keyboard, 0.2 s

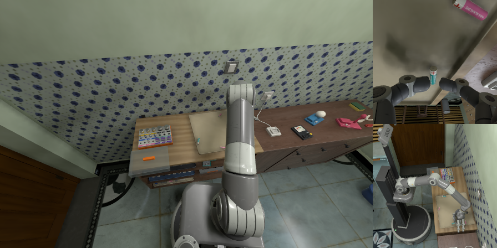R 425 770 601, 28 90 -34, 90 -12 42, 14, tips 0 -20 158, 30 124 157, 0 18 160, -30 125 157. Base. Camera 1652, 0 78 63, 100 0 0

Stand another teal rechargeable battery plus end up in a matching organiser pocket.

> f9 w1
